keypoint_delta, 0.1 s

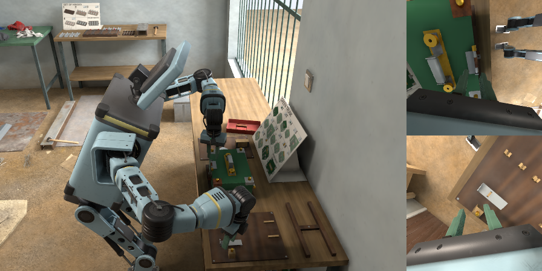R 95 1021 910, -19 98 -2, 56 13 82, 42. L 46 938 1349, -1 100 2, -96 -2 28, 25. Base. Camera 1089, 0 52 85, 100 0 0

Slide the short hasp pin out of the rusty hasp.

R506500507466488512492503483 L496505460502500484506499507 B500500500
